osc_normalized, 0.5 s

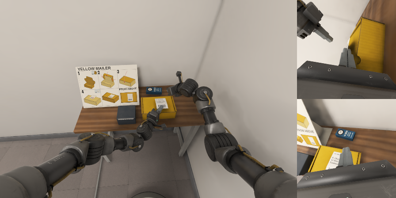R 742 -134 172, 66 34 -67, 46 -89 0, 0. L 648 -85 97, 86 -51 -3, -2 2 -100, 0. Base. Head 0 47. Camera 130 0 736, 68 0 -73, 0 -100 0

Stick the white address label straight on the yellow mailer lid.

[-0.003, 0.228, -0.359, 0.000, 0.000, 0.000, 1.00, -0.004, -0.003, -0.028, 0.000, 0.000, 0.000, 1.00, 0.000, 0.000, 0.000, 0.000, 0.000]
